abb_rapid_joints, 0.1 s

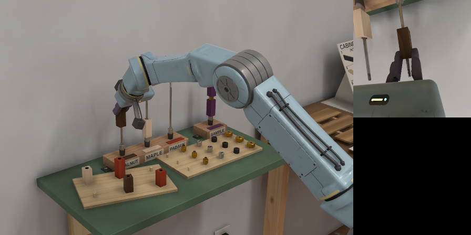R joints -16 46 -17 63 3 36 -9, 815 87 1054, 66 0 -75, 0 100 -1, 20. Torso joints 493. Base. Camera -317 831 1598, 70 -60 -39, -64 -77 1
MoveAbsJ [-16.2,46.0,-17.2,63.2,3.2,36.4,-9.3], vmax, fine, tool0;
g_MoveTo 19.9;
Set_torso [493.4];
Set_base [0.0,0.0,0.0];

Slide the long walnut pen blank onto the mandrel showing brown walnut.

MoveAbsJ [-16.0,47.5,-16.2,66.6,4.9,30.6,-8.1], vmax, fine, tool0;
g_MoveTo 11.1;
Set_base [0.0,-0.1,0.0];
